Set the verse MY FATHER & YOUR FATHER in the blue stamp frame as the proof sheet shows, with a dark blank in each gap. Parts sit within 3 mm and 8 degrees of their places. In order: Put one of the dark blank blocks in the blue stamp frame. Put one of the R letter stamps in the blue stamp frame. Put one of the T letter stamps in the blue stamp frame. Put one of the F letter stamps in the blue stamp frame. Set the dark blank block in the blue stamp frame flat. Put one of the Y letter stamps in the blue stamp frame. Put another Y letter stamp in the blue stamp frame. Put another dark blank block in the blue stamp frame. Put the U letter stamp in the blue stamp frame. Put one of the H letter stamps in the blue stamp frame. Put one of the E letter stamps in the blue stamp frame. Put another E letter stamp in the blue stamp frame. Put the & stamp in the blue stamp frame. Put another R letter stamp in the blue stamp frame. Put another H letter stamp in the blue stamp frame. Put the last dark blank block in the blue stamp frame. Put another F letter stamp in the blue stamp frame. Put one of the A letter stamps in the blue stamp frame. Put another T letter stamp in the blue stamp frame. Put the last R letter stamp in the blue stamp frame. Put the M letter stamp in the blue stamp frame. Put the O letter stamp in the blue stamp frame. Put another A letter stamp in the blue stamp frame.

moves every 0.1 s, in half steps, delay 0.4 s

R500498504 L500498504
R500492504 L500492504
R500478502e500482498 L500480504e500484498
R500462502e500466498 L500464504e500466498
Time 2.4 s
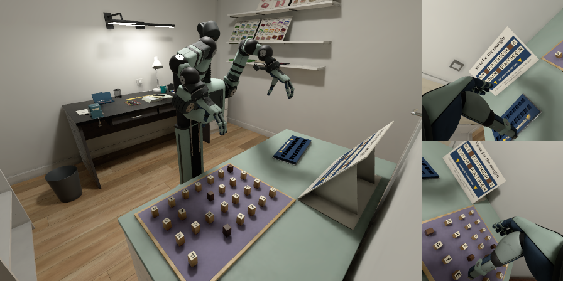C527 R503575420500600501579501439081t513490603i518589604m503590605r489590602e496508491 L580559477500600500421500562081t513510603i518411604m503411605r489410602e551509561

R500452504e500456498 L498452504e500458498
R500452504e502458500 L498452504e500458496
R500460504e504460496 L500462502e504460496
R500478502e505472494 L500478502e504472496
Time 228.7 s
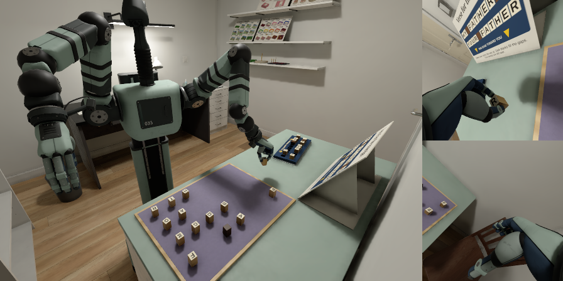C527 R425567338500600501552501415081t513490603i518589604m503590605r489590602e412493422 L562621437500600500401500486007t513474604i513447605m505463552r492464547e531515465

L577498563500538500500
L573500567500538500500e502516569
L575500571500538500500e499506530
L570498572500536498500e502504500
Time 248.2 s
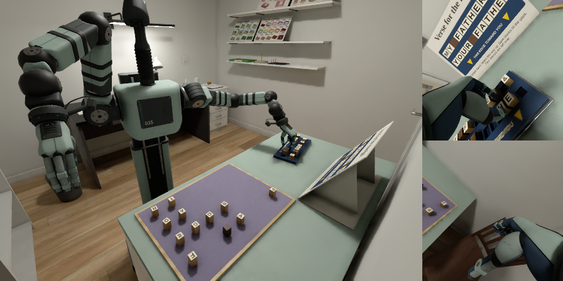C527 R425567338500600501552501415081t513490603i518589604m503590605r489590602e412493421 L602625480501600500423501563015t513480604i513442605m505464556r492465550e533581538

L432498408500506500500m500500501
L430496408500506500500i499499500
L430496408500506500500
L430498408500506500500
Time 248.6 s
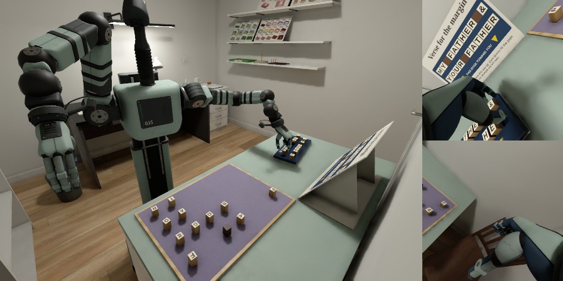C527 R425567338500600501552501415081t513490603i518589604m503590605r489590602e412493421 L589622462501600500426500567020t513483604i513439605m505463561r492466555e537577536

L430498408498506500500
L432496410498506500500
L432496410498506500500
L430496406500506500500
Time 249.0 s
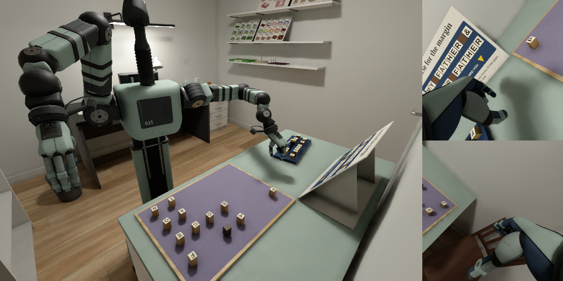C527 R425567338500600501552501415081t513490603i518589604m503590605r489590602e412493421 L575622442501600501429500570020t512484604i512438605m505464562r492466555e544565527

L430498406500506500500
L430498408500506500500
L430496408498506500500
L430496408498506500500
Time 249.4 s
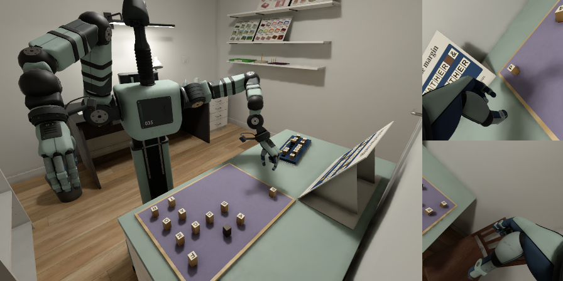C527 R425567338500600501552501415081t513490603i518589604m503590605r489590602e412493421 L560622422501600500432500573020t512484604i512438605m506464562r492466555e551547506

L430496408498508500500
L430498408500508500500e457498397
L432498408500506500500e453504402
L430498408500506500500e446508405
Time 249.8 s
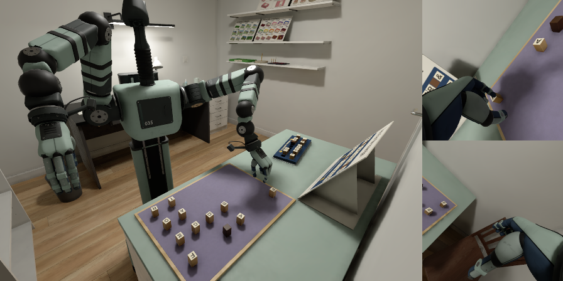C527 R425567338500600501552501415081t513490603i518589604m503590605r489590602e412493422 L546622402501600500435500576020t512484604i512438605m506464562r492466555e548537479

L432496408498506500500
L432498410498506500500
L435498414498506500500
L446498427500504500500
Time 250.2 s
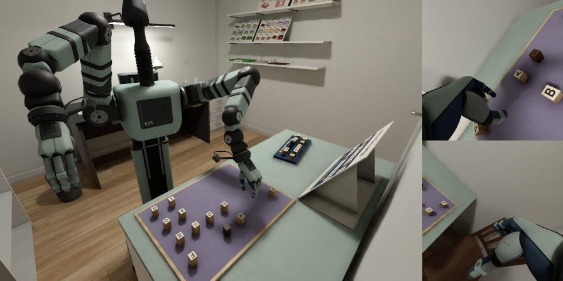C527 R425567338500600501552501415081t513490603i518589604m503590605r489590602e412493422 L532622382500600501439500579020t512484604i512438605m506464562r492466555e539535456

L458498443500504500500
L474500467
L486500484498502500500
L494500495
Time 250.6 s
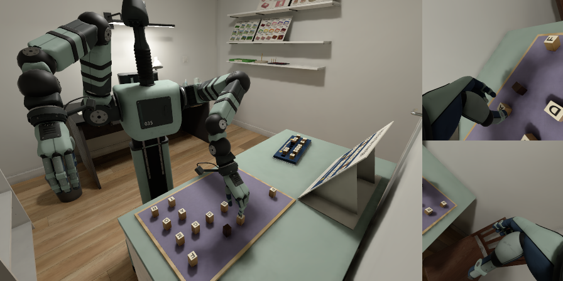C527 R425567338500600501552501415081t513490603i518589604m503590605r489590602e412493422 L518622363500600500442500582020t512484604i512438605m506464562r492466555e526537439

hold
hold
L500498502
hold
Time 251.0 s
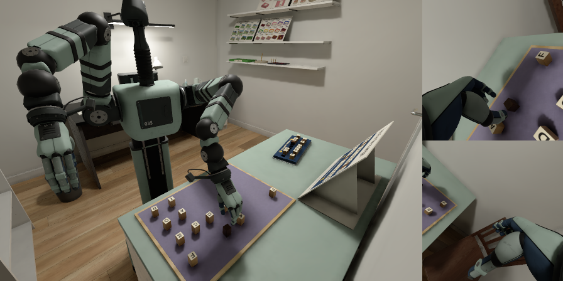C527 R425567338500600501552501415081t513490603i518589604m503590605r489590602e412493422 L512622356500600500444500583020t512484604i512438605m506464562r492466555e519539433

hold
L502498502
L504498504
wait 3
L498512500500498500500
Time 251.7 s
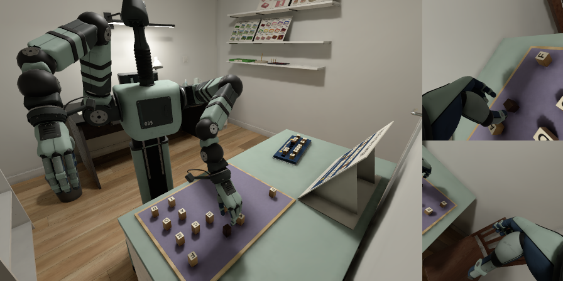C527 R425567338500600501552501415081t513490603i518589604m503590605r489590602e412493422 L512622356500600500444500583020t512484604i512438605m506464562r492466555e518539432

L498526500500496500500t500499500i500502500
L498538500500494500500t501495499i501505499
L498542500t500499500i500502500
L498538502t500499500i500502500
L500526502t500495499i500506499m500500499r500500499
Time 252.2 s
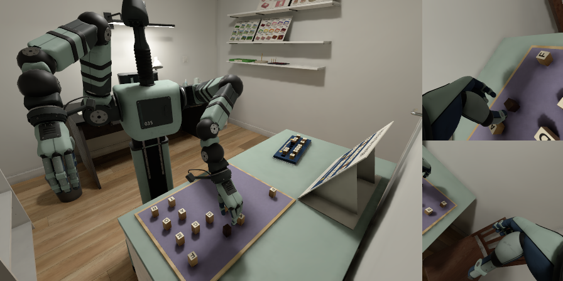C527 R425567338500600501552501415081t513490603i518589604m503590605r489590602e412493422 L513622356500600500444500583020t512484604i512438605m506464562r492466555e518540432

L500514502t500498500i500502500m500500501r500500501
L500504502t500497500i500504500m500500501r500500501
Lt500498501
Li500504500
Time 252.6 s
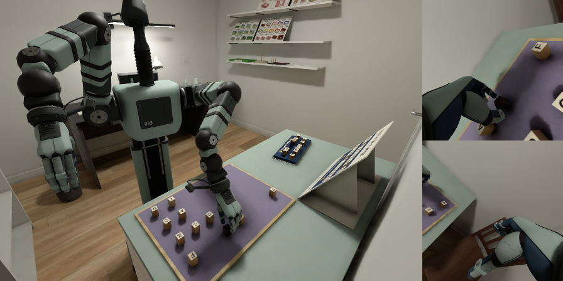C527 R425567338500600501552501415081t513490603i518589604m503590605r489590602e412493422 L512631356500600500441500581017t513481604i513440605m506464562r492466555e517545430

Lt500496500r500500499
Lt500497499
Lt500491498i501508498m500500498r500500498
L500488502t501486496i502514495m500500497r500500497
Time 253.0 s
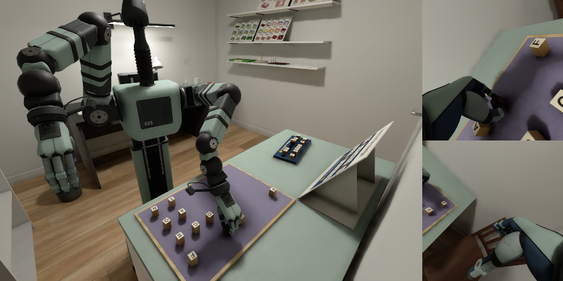C527 R425567338500600501552501415081t513490603i518589604m503590605r489590602e412493422 L512633356500600500441500581011t513478604i513445605m506464563r492466556e517546429

L502476504t502485495i503516494
L505456509500498500500t502484495i503517494m500500497r500500498e509480511
L512444517r500500498
L530444538500498500500t501484495m500500497r500500498
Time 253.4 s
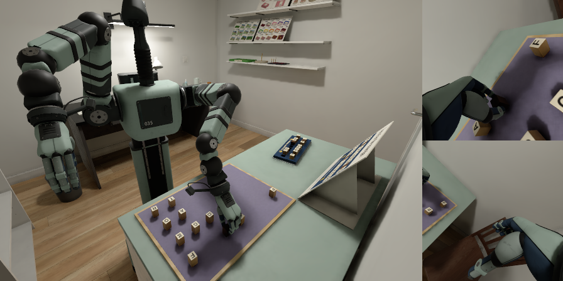C527 R425567338500600501552501415081t513490603i518589604m503590605r489590602e412493422 L512633356500600500441500581008t513476604i513446605m506464562r492466555e517546429

L547452562500496500500i502516494r500500498
L564470578500494500500
L569486584500494500500m500500497r500500498
L571496588500494500500e566494578
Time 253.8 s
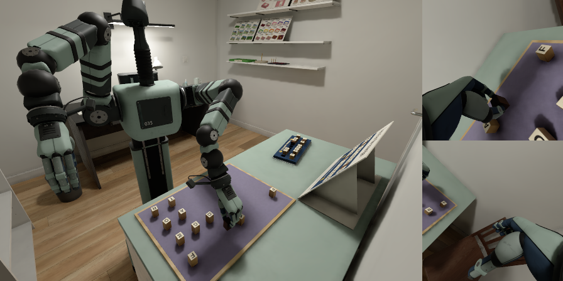C527 R425567338500600501552501415081t513490603i518589604m503590605r489590602e412493422 L514626357500600500441500580007t513475604i513448605m506463558r492466552e519542432

L573498589500494500500
L573500589500494500500m500499498r500499499
L571500588502494500500
L571498588502494500500
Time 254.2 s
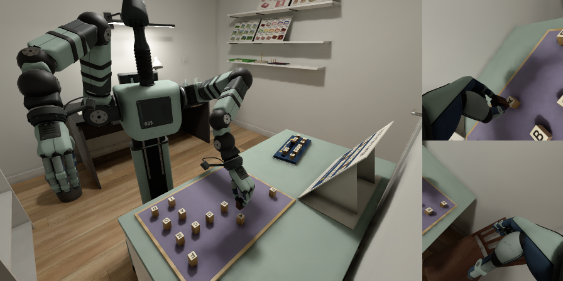C527 R425567338500600501552501415081t513490603i518589604m503590605r489590602e412493422 L526619372500600500438500578007t513475604i513448605m506463556r492466550e531534445

L571498588500494500500r500499499e539518601
L569500586500494500500
L571500588500494500500
L571498588500494500500
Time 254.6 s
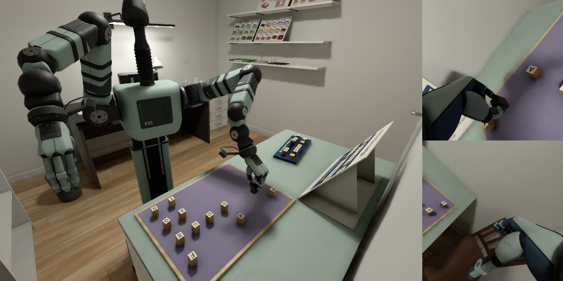C527 R425567338500600501552501415081t513490603i518589604m503590605r489590602e412493422 L540619388500600499435501576007t513475604i513448605m506463553r492466548e543534464

L569498586502494500500
L571500588502494500500
L571500586500494500500
L571498586500494500500
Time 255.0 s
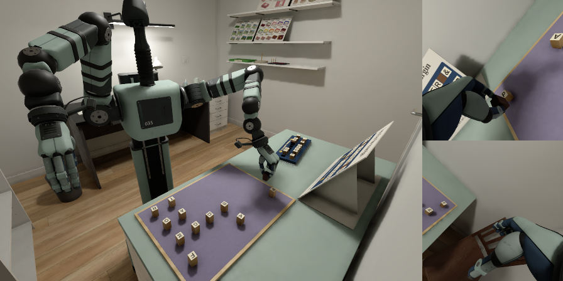C527 R425567338500600501552501415081t513490603i518589604m503590605r489590602e412493422 L557619409500600500431501572007t513475604i513448605m506462553r492464547e549538487

L569498586500494500500
L569498588500494500500
L569498586502494500500
L569498586502494500500
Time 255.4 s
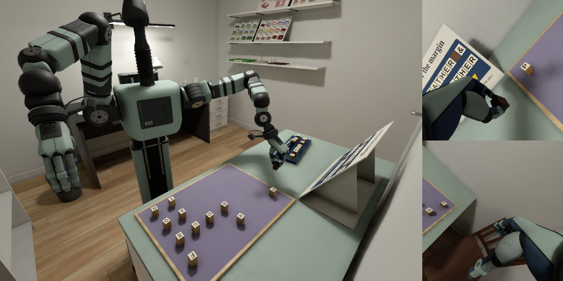C527 R425567338500600501552501415081t513490603i518589604m503590605r489590602e412493422 L571619425500600500428500570007t513475604i513448605m506462553r492464547e550547509

L569500586500494500500
L569502586500494498500e483536522
L565502582502494498500e488514517
L555506569e493506509
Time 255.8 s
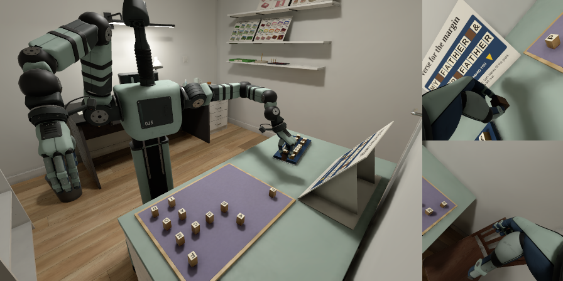C527 R425567338500600501552501415081t513490603i518589604m503590605r489590602e412493421 L588619445500600500425500566007t513475604i513448605m506462553r492464547e546563525

L542512553500496500500
L523526529
L507540513
L498534502
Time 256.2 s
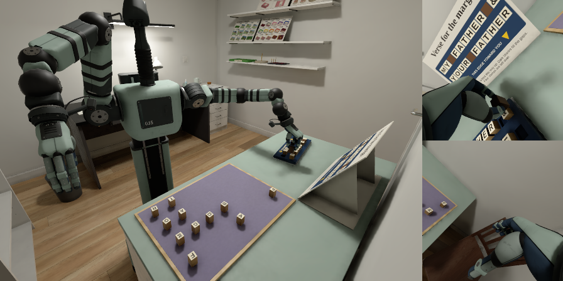C527 R425567338500600501552501415081t513490603i518589604m503590605r489590602e412493421 L603619463500600500422500563007t513475604i513448605m506462553r492464547e542571530

L498520500
hold
L496500502
L496498502
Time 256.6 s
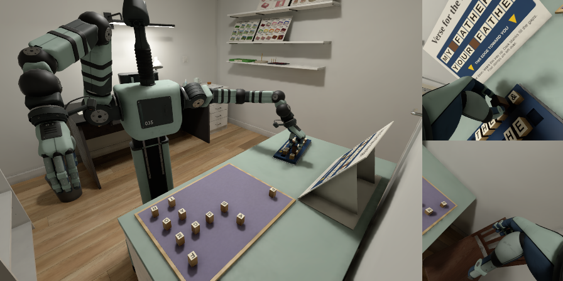C527 R425567338500600501552501415081t513490603i518589604m503590605r489590602e412493421 L609625471499600500421500562007t513475604i513448605m506462553r492464547e541573531

hold
hold
hold
L496496500
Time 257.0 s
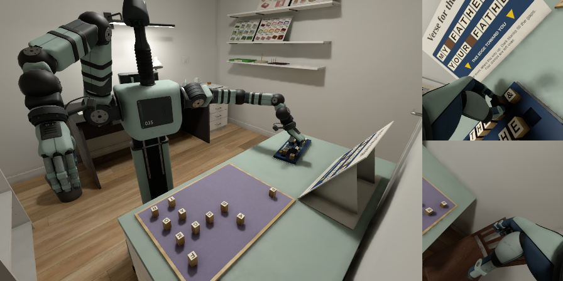C527 R425567338500600501552501415081t513490603i518589604m503590605r489590602e412493421 L609628471500600500421500561007t513475604i513448605m506462553r492464547e541573531

hold
hold
L496498500
hold
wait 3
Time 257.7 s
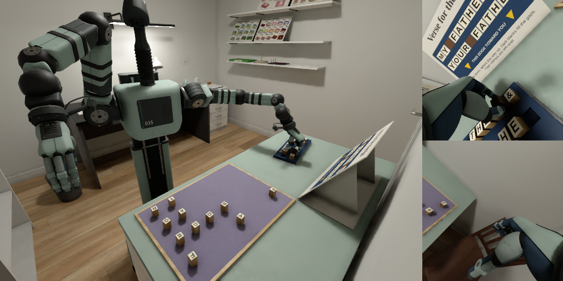C527 R425567338500600501552501415081t513490603i518589604m503590605r489590602e412493421 L609628471500600500421500561007t513475604i513448605m506462553r492464547e541574531

hold
L498500502500498498500t503484495
L500502502500492498500
L500504502500492500500
L500506500
L498506500
L498508502
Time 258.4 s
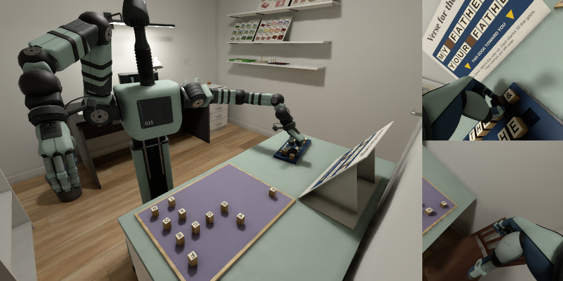C527 R425567338500600501552501415081t513490603i518589604m503590605r489590602e412493421 L609628470500600500421500561007t513475604i513448605m506462553r492464547e540574531

L496508502
L496508502
L498506500
L498508500
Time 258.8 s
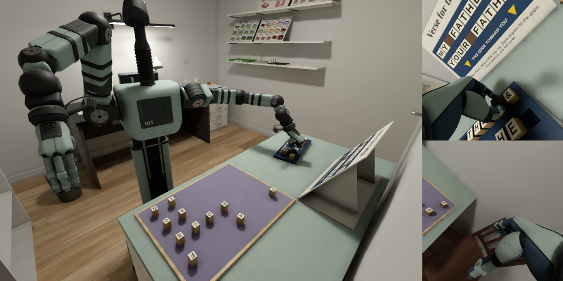C527 R425567338500600501552501415081t513490603i518589604m503590605r489590602e412493421 L609630470500600500419500558007t514475604i513448605m506462553r492464547e541574531

hold
L498502502t501484495
hold
hold
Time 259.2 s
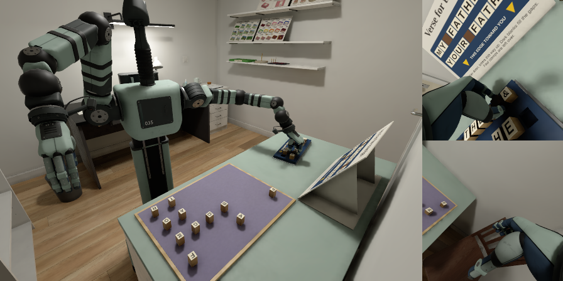C527 R425567338500600501552501415081t513490603i518589604m503590605r489590602e412493421 L609632471500600500419500558007t514475604i513448605m506462553r492464547e541574531

hold
Lt500492498i501508498
L496498500t501500500i500501500
Lt500501500i500499500
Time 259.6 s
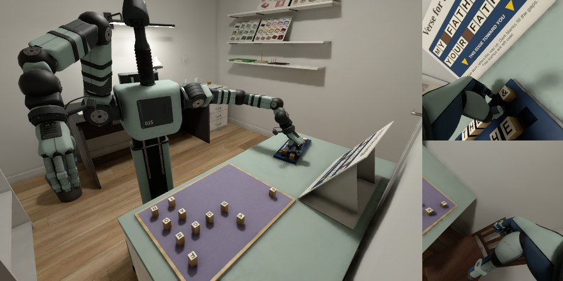C527 R425567338500600501552501415081t513490603i518589604m503590605r489590602e412493421 L609633471500600500419500558007t514475604i513448605m506462553r492464547e541574531

hold
L498496502t500501500i500499500
L498492502
L498484502t500504500i500496500
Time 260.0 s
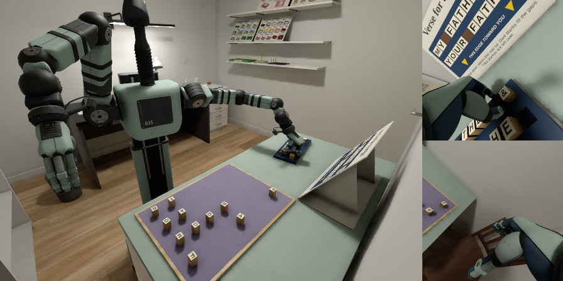C527 R425567338500600501552501415081t513490603i518589604m503590605r489590602e412493421 L609633470500600500419500558009t513476605i513447605m506462553r492464547e541574531

L496474500t500503500i500497500
L491462493i500497500m500501502r500501502
L482452484t499500500i500499500m500501506r500501504
L464454464500502498500t500503500i500496500m500501507r500501505
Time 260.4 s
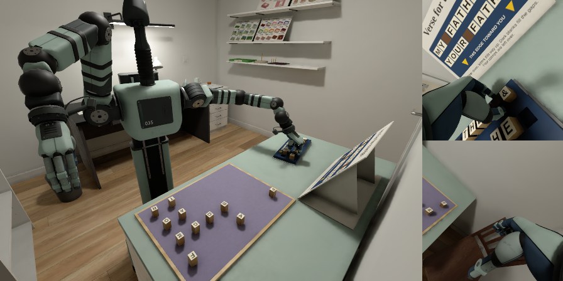C527 R425567338500600501552501415081t513490603i518589604m503590605r489590602e412493421 L609632471500600500419500558011t513478605i513445605m506462553r492464547e541574531

L446464444500504500500i500496500r500501505
L428478423500506500500t500503500m499500504r500501504
L420488410500506500500
L412496406500506500500
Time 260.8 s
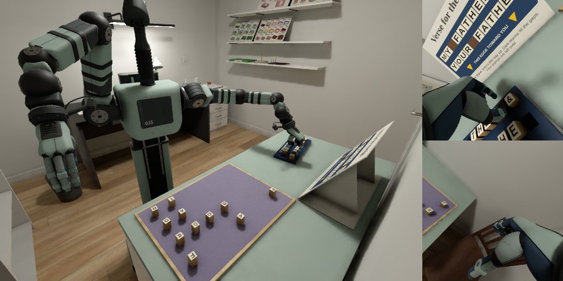C527 R425567338500600501552501415081t513490603i518589604m503590605r489590602e412493421 L607624468500600500419500558015t513480605i513442605m506464557r492465550e541573531

L410496403500506500500r500500501
L412496404500506500500
L412496404500508500500
L412498404
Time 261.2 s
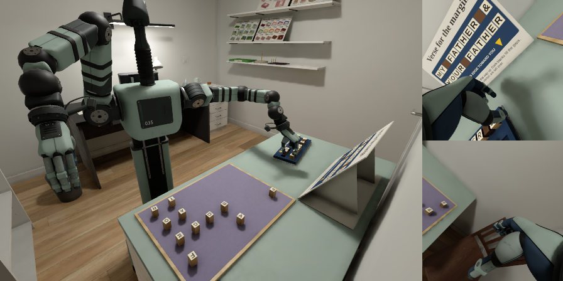C527 R425567338500600501552501415081t513490603i518589604m503590605r489590602e412493421 L592621451501600500421501561020t513483605i513438605m505464562r492467555e543568528

L412498406498506502500
L412496404498508500500m500500501
L412496404500508500500
L410496403500506500500e479468369
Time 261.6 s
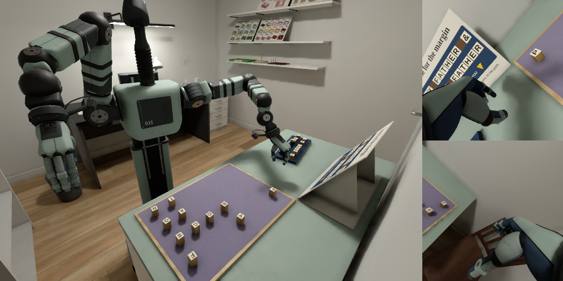C527 R425567338500600501552501415081t513490603i518589604m503590605r489590602e412493421 L574621430501600501424500566020t513484605i513438605m505464562r492467555e549550513

L412496404498506500500
L410498401498506500500
L412496404500506500500
L412498404500506500500
